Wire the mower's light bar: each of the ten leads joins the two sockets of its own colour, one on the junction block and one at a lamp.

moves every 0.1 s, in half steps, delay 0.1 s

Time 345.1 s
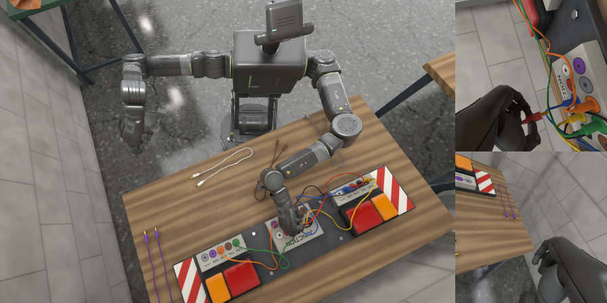C572 R414687322500600500458500409015t517526607i517568608m506543574r490540566l478539559e397678407 L557706244586542472531500595001t519465605i519443607m506455562r490457556l478458551e588673326

L476552469494490485500e410564506
L488550482e449560503
L501536494e482538502
L502512498t503477485i506522483r500499499
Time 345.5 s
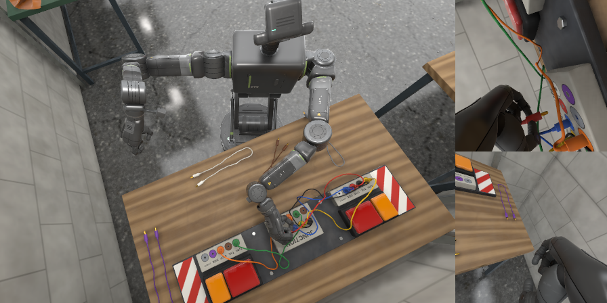C572 R414687322500600500458500409015t517526607i517568608m506543574r490540566l478539559e397678407 L554716240590536475526500596001t519465605i519443607m506455562r490457556l478458551e575684326

Lt502481489i504519487m500500498r500499498l500499499
L502498502t501485492i503516490m500499498l500499498
Lt501488494i503513492m500500499l500499499
Lm500500501
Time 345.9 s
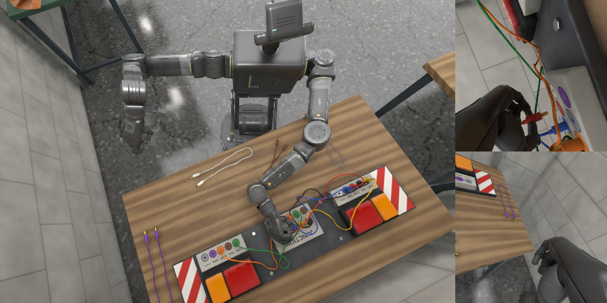C572 R414687322500600500458500409015t517526607i517568608m506543574r490540566l478539559e397678407 L554716239590536475527501596001t518465606i519443608m506454560r490456554l478457549e575684326

hold
L506496503r500500501l501501501
hold
hold
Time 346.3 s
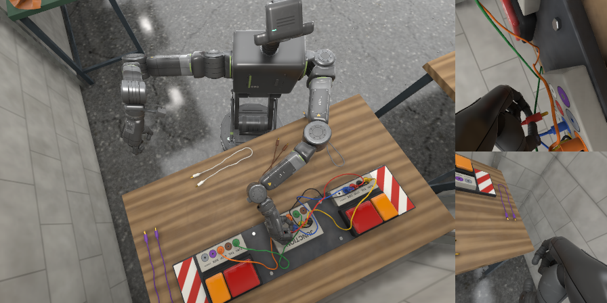C572 R414687322500600500458500409015t517526607i517568608m506543574r490540566l478539559e397678407 L554716239590536475527501596002t518466606i519443607m506454562r490457555l478458550e576684326

hold
L502506502502500500500
L502514502502500502500
L502520502501500504500e496524499
L502516500e498526502
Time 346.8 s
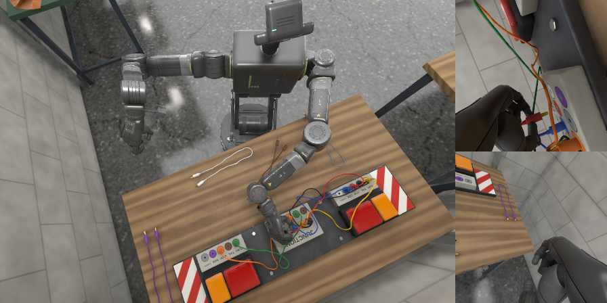C572 R414687322500600500458500409015t517526607i517568608m506543574r490540566l478539559e397678407 L554717240590537475527500596002t518466606i519443607m506454562r490457555l478458550e576685326

L504514501e498522502
L502506502500500502500e496514501
hold
hold
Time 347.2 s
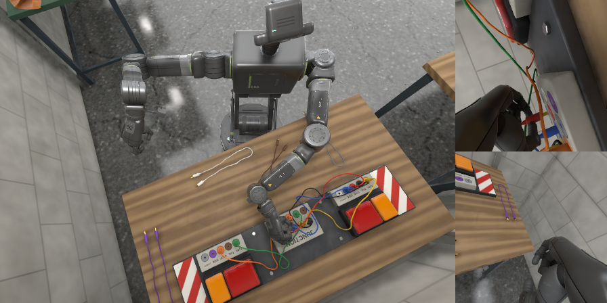C572 R414687322500600500458500409015t517526607i517568608m506543574r490540566l478539559e397678407 L554721239589538475527500596002t518466606i519443607m506454562r490457555l478458550e576689326

L504498503
hold
hold
L502502502
L502506502
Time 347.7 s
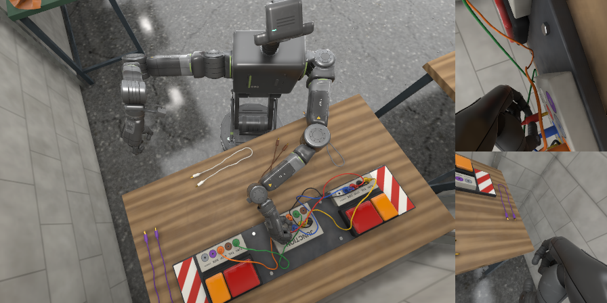C572 R414687322500600500458500409015t517526607i517568608m506543574r490540566l478539559e397678407 L554721239589539475527500596002t518466606i519443607m506454562r490457555l478458550e576689326

L502510502
L502508502
L502504502
hold
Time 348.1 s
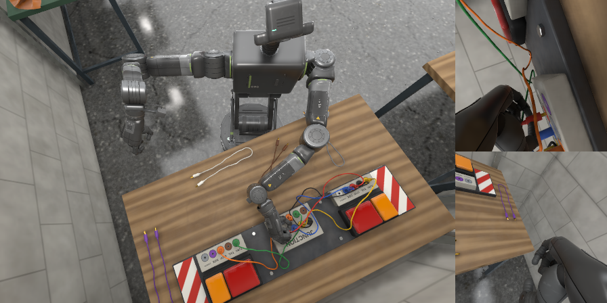C572 R414687322500600500458500409015t517526607i517568608m506543574r490540566l478539559e397678407 L554723239589539475527500596002t518466606i519443607m506454562r490457555l478458550e576690327

hold
hold
hold
L504504503496500501500
L504510503491500505500
